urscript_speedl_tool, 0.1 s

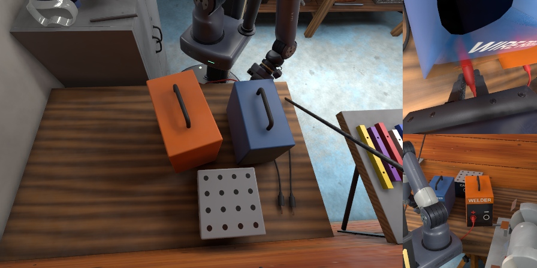R 212 653 484, -54 69 -47, -76 -65 -8, 20. Base. Camera 732, 3 91 40, 100 -3 0

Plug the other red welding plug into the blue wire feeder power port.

speedl(in_tool([0.000, 0.000, 0.000, 0.00, 0.00, 0.00]), a=5)
rq_move(255)
set_base([0.000, 0.000, 0.00])
